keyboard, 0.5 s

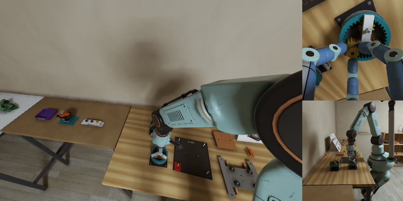R 48 573 259, 0 100 0, -91 0 -41, 22, tips 0 -19 147, 17 10 147, -16 10 146. Base. Camera 669, 0 68 74, 100 0 0

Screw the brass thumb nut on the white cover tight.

> f1 q54 x1
